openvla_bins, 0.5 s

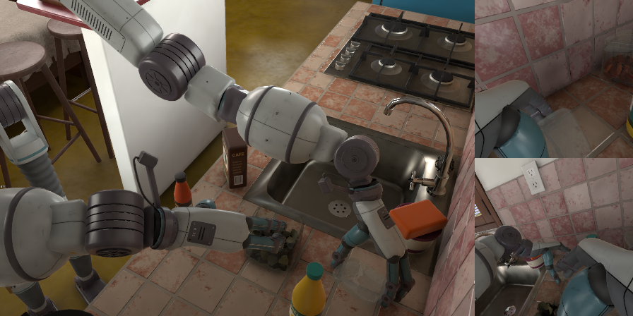R 9 110 770, 34 1 94, 90 28 -33, 119, tips 22 -14 152, 30 130 153, 6 130 154. L 254 247 848, -23 86 46, -70 -47 53, 97, tips 22 0 154, 30 -116 155, 6 -117 154. Camera 1559, 0 -74 -67

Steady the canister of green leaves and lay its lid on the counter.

127 128 128 128 128 128 255 128 128 128 128 128 128 128 128 128 128 128 128 128 128 128 174 128 128 128 128 128 128 128 128 128
